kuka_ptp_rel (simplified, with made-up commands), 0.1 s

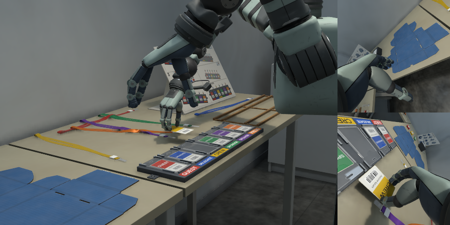R joints 133 34 13 120 -5 -6 -86, 439 -156 52, 5 -1 -100, 39 92 1, 39, tips 12 9 105, 20 60 105, 5 62 106, -8 36 47. L joints 155 2 -86 120 -71 -21 -35, 327 457 271, 0 0 -100, -100 0 0, 81, tips 13 10 103, 18 -89 104, 3 -90 105, -11 -90 102. Torso joints 663. Base. Camera 173 1155 427, 20 -95 -24, -98 -20 -2

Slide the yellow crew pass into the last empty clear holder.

R: PTP_REL {A1 -1.79, A2 -2.52, A3 2.14, A4 -0.40, A5 0.10, A6 2.19, A7 2.01}
R: GRIP(24.7)
L: PTP_REL {A1 0.01, A2 -0.05, A3 -0.02, A4 0.05, A5 -0.01, A6 -0.01, A7 -0.01}
